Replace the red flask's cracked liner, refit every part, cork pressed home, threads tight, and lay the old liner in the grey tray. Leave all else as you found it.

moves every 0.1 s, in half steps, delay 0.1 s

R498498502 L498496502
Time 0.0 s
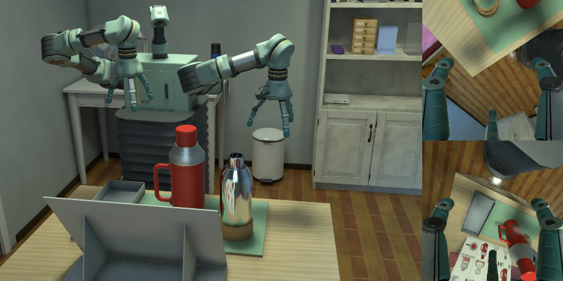C521 R431610622500600500597500476142t500418647i571541647m429541647e366568642 L550621591500600500403500524142t500582647i571459647m429459647e486585606

R498494502 L498492502
R498482502e500488498 L498482502e500490498
R499466504e500470498 L499466504e500474498
R499448504e500452498 L499448504e500456498
R499438504e500442500 L499434504e500444500
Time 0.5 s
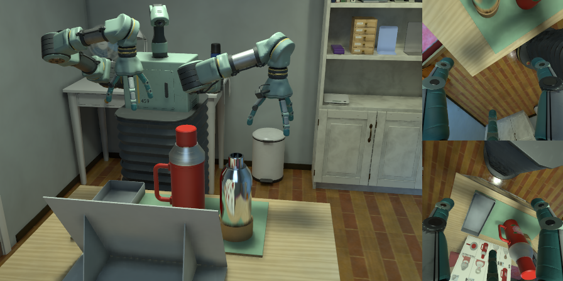C521 R431607621500600500597500475142t500418647i571541647m429541647e366566642 L550619590500600500403500524142t500582647i571459647m429459647e486583606

R499430504e503436504 L499428504e500438502
R498434502e502440502 L498432502e500442502
R498440502e500446500 L498440502e500448500
R498444502e500448498 L498442502e500450498
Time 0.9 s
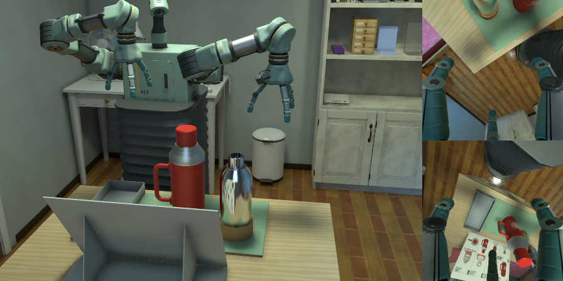C521 R431597622500600500597500475142t500418647i571541647m429541647e366555643 L550608591500600500403500524142t500582647i571459647m429459647e486573606

R498444502e500448498 L498442502e500450498
R499444504e500448498 L498442502e500450498
R497444505e500448498 L499442504e500450498
R497444505e500448498 L499444504e500452498
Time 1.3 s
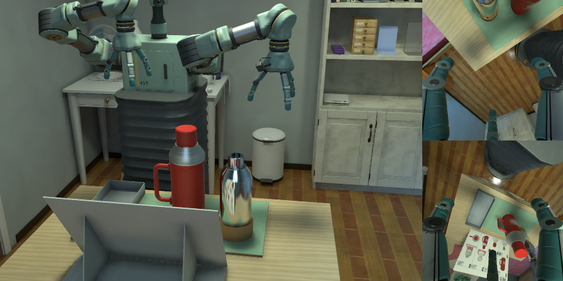C521 R431587622500600500597500476142t500418647i571541647m429541647e366546643 L550599591500600500403500524142t500582647i571459647m429459647e486563606

R496452503e497454496 L497452505e499460496
R498468502e499468494 L496468503e499474496
hold
hold
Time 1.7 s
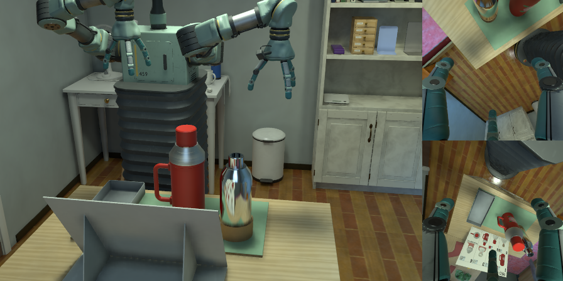C521 R431579622500600500597500476142t500418647i571541647m429541647e366538643 L550591591500600500403500524142t500582647i571459647m429459647e486555606

hold
hold
L499494504
hold
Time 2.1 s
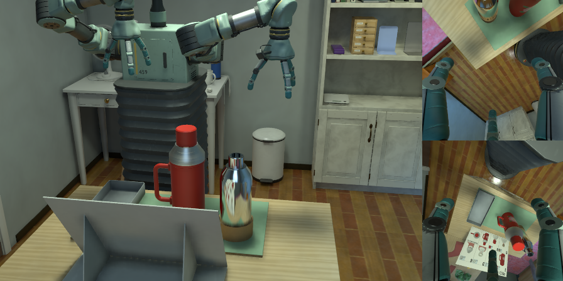C521 R431579621500600500597500476142t500418647i571541647m429541647e366538642 L550591591500600500403500524142t500582647i571459647m429459647e486555606

hold
Rt500495498i504503498m496503498
Rt500486492i513507493m487507493
Rt500478485i520512486m480512486
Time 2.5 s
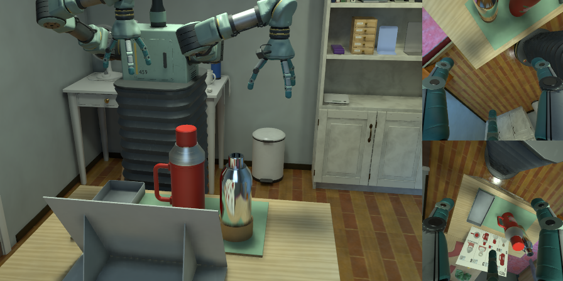C521 R431579622500600500597500476142t500418647i571541647m429541647e366537642 L550591591500600500403500524142t500582647i571459647m429459647e486555606

Rt500477483i521512484m479512484
Rt500485487
hold
hold
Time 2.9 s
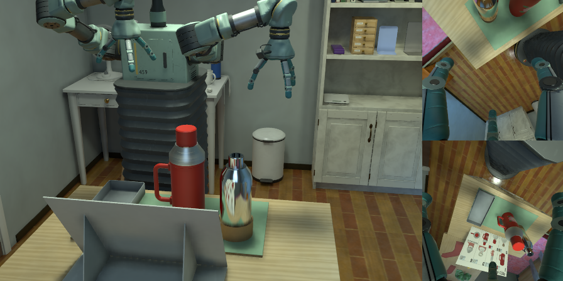C521 R431579621500600500597500476142t500393629i593554632m407554632e366537642 L550591591500600500403500524142t500582647i571459647m429459647e486555606

hold
hold
Le497484505
Ri500500499m500500499 Le489458515
Le486438523
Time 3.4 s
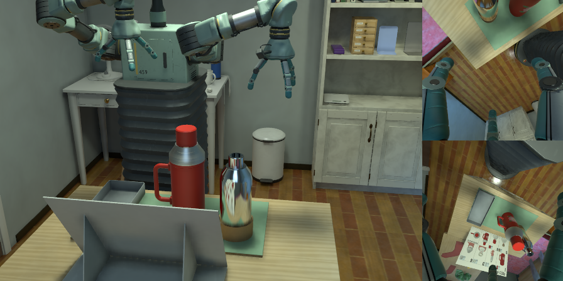C521 R431579621500600500597500476142t500391627i595555629m405555629e366537642 L550591591500600500403500524142t500582647i571459647m429459647e485554606

Le487432527
Le492426532
Le497424535
Le504422540
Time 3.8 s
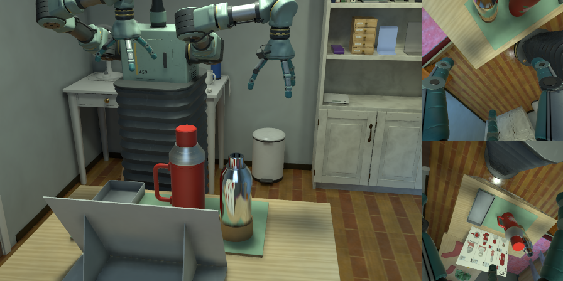C521 R431579622500600500597500476142t500391627i594554630m406554630e366537642 L550591591499600500403499524142t500582647i571459647m429459647e483543610

Le511422543
Le518424545
Le524424548
Le528432547
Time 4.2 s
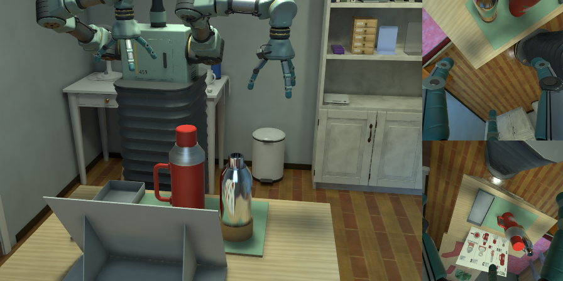C521 R431579621500600500597500476142t500391627i594554630m406554630e366537642 L550591591500600500403499524142t500582647i571459647m429459647e485529618

Re498480511
Re499460525
Re499440537
Re505434542
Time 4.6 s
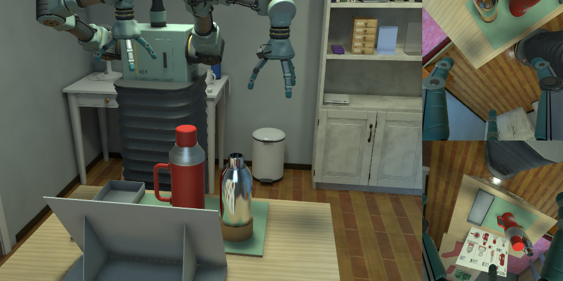C521 R431579622500600500597500476142t500391627i594554630m406554630e366535644 L550590591500600500403500524142t500582647i571459647m429459647e489519624

Re509432545
Re516432548
Re520434549
Re529436551
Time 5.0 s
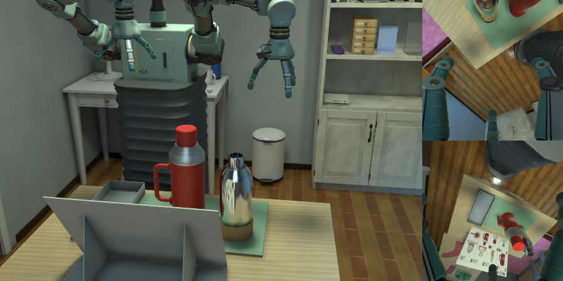C521 R431579621500600500597500476142t500391627i594554630m406554630e367523652 L550590591500600500403500524142t500582647i571459647m429459647e489519624

R499498504500498498500t500505504i495497503m505497503e525446544 L495496503500504500500t500494500i495503500m505503500e503496504
R498502502499492494500 L484496501500514500500t500488500i489506500m511506500e499486513
R496508503500484488500t500505504i496497503m504497503 L465496501500526500500t500488500i490506500m510506500e486480519
R494516499496468482500t500501500i498499501m502499501 L438496498500538498500t500491500i491505500m509505500e462482522
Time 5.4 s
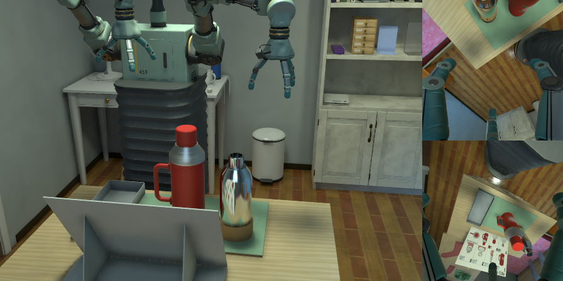C521 R431579622501600500597499477142t500394630i589552633m411552633e371513659 L549590591500600500404500527136t500576647i566462647m434462647e489518625

R492526500493454475500t500504503i494497504m506497504 L414496497500544498500t500494500i491506500m509506500e444486524
R491534498487440468500t500500501i499500501m501500501 L397496495500548500500t500495500i490506500m510506500e432488528
R491542498483432459500t500502502i501501499m499501499 L389496496500548500500t500495500i490505500m510506500e431492531
R493550497477426448500 L389496496500548500500t500494500i490505500m510505500e429494533
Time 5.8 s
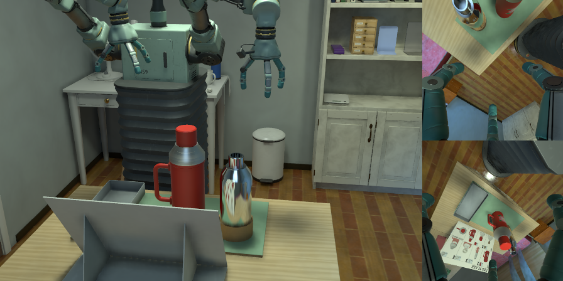C521 R431583621514599499599486500142t500398632i585550636m415550636e362519657 L537590590500600500412500548111t500566647i554469647m446469647e481515630

R493558495473426438500 L389498496500548500500t500493500i490505500m510505500e431496533
R493562495467432431500 L389498496500548502500t500492500i496502500m504502500e434498534
R493566493464440426500 L387498497500548502500t500491500i496503500m504502500e449488539
R493568493462454424500 L389498496500548500500t500491500e469476547
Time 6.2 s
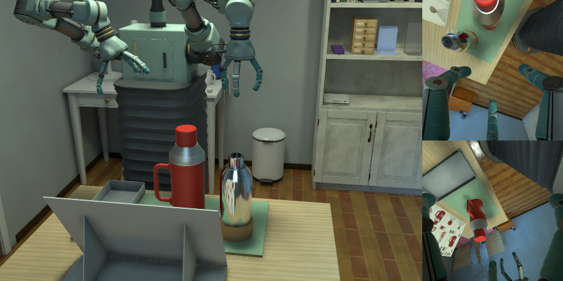C521 R431592620546589497580460544142t500398633i588551634m412551634e342539655 L518590589501600500430500571090t500558647i544474647m456475647e469513636

R494568493460466425500 L389496496500548500500t500499500i493504499m507504499e491464553
R495568497456480427500 L389496496500548500500i499500500m501501500e500466547
R497570496455490430500 L391496496498546502500t500499500i499501500m501501500e499476537
R499570496454504434500 L413496495498538502500t500485498i486508497m514508497e494488522
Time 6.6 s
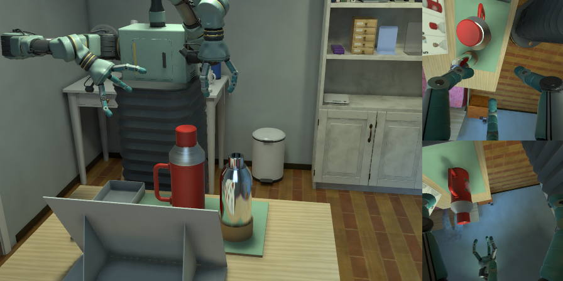C521 R431603618580560495545446571142t500398633i588551634m412551634e325571659 L499591588501600500452500588080t500553647i539477646m461477646e465508645

R499564496458510443500 L449498498t500496500i501499500m499499500e495498507
R500544498472512463500 Lt500499500i503498500e500502498
hold
L504498501
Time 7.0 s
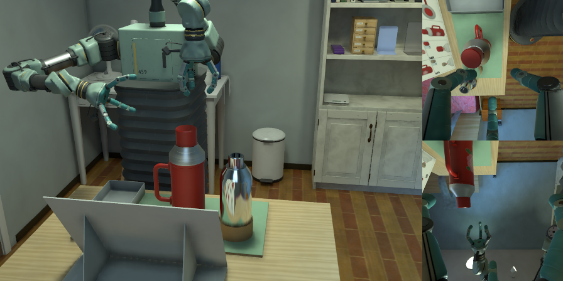C521 R430613617595527482529452583142t500398633i588551634m412551634e319600670 L487590587501600500468501595072t500546647i537478646m463478646e464506649

Li502499500m498499500
R504498501500500500500
hold
hold
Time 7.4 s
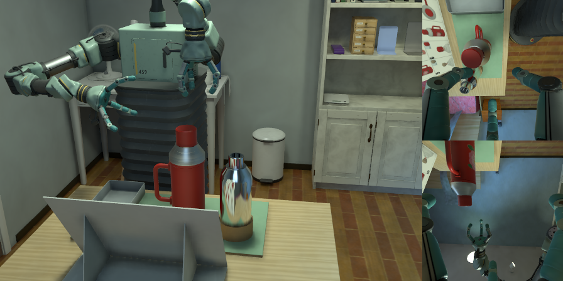C521 R430614617595524480530453583142t500398633i588551634m412551634e319602671 L488590587500600500467500595079t500548647i541476646m459476647e464506649

hold
hold
R505496503 L505498503
R507494505 L507496505
hold
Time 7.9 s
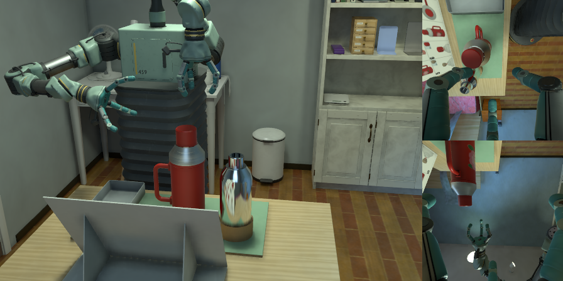C521 R430614616595524480529453583142t500398633i588551634m412551634e319602671 L487590587500600500467500595079t500548647i541476646m459476647e464506649

hold
hold
hold
R502504502495504497500
R502514502490508492500
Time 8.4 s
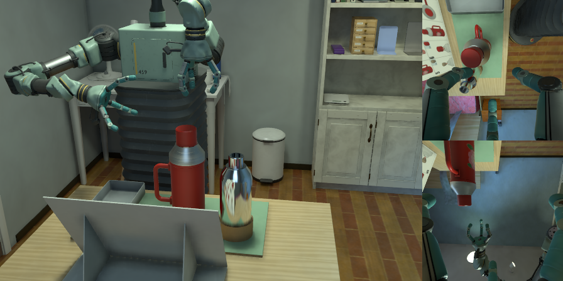C521 R431614617595524480529453583142t500398633i588551634m412551634e319602671 L488590587500600500467500595079t500548647i541476646m459476647e464506650

R502528502483516485500
R502538500474522481500
R504548499469530478500
R506554499465536479500
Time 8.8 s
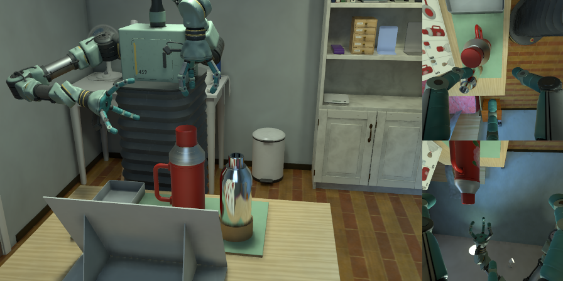C521 R431617616595518474532456584142t500398633i588551634m412551634e319609675 L488590587500600500467500595079t500548647i541476646m459476647e464506650

R506556499465542481500e518572537
R506554499467548487500e518550519
R506554499470552492500e523542503
R505556497475556497500e535554501
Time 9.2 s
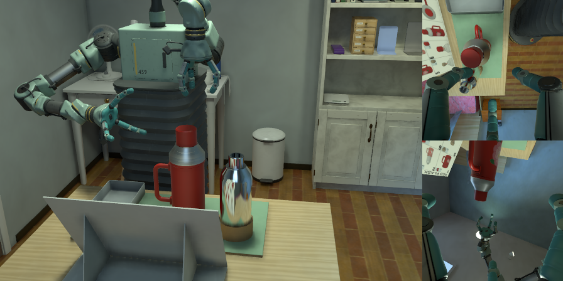C521 R431626615587497450547470583142t500398633i588551634m412551634e321621682 L488590587500600500467500595079t500548647i541476646m459476647e464506649

R505558497480558504500
R505556497484560510500
R505556497489562517500
R507554496494562522500
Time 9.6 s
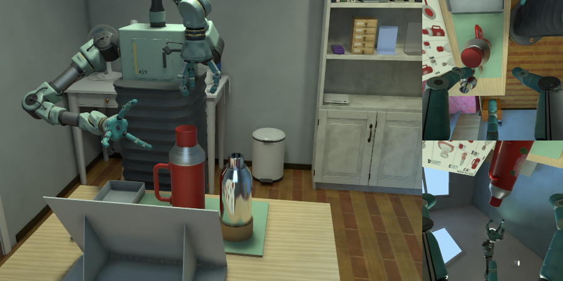C521 R431636613566489426572481567142t500398633i588551634m412551634e328632682 L488590587500600500467500595079t500548647i541476646m459476647e464506649

R507550496499558525500
R505546497503554526500e583574507
R504536497505542524500e571556506
R504524497506532517500e556540503
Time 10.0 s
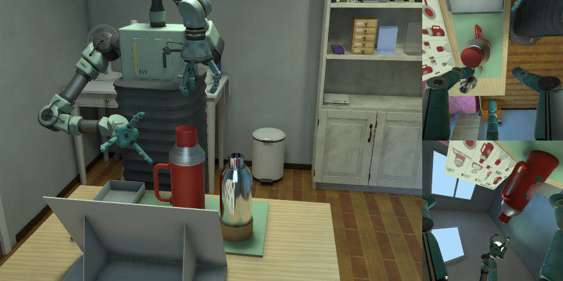C521 R431645612539494408592493539142t500398633i588551634m412551634e341646685 L488590587500600500467500595079t500548647i541476646m459476647e464506649

R502512500504518511500
hold
hold
hold
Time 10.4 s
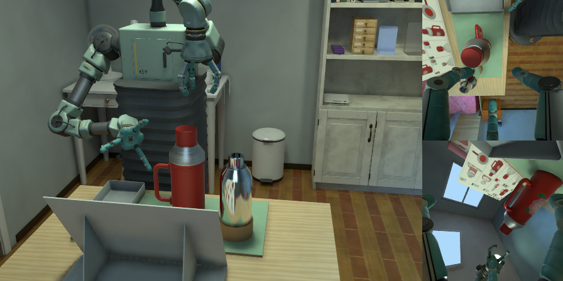C521 R431649611526500403597500526142t500398633i588551634m412551634e348651685 L488590587500600500467500595079t500548647i541476646m459476647e464506649

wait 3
R500496500
hold
hold
B500503499
B499511497
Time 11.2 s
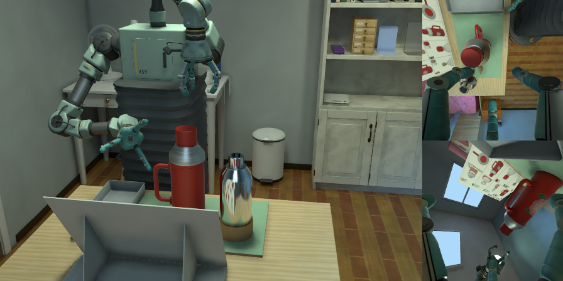C521 R431649611526500403597500526142t500398633i588551634m412551634e348651685 L488590587500600500467500595079t500548647i541476646m459476647e464506649

R502498502 B498523494
B497536491
B497547489
B496555487
